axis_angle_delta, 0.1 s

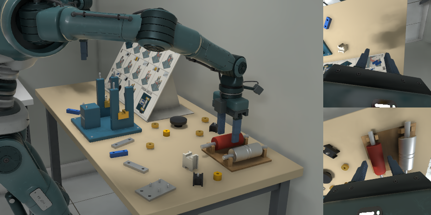R 529 -404 52, 0 0 -100, 0 -100 0, 58. L 332 286 157, -1 0 -100, 41 91 -1, 44. Base. Camera -207 -1340 576, 45 82 -35, 88 -48 1

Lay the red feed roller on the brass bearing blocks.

right position: 0.0 0.0 -1.6; rotation: -0.17 -0.97 -0.20 0.1; gripper: 3.1
left position: 0.0 0.0 0.0
base: 0.0 0.0 0.0
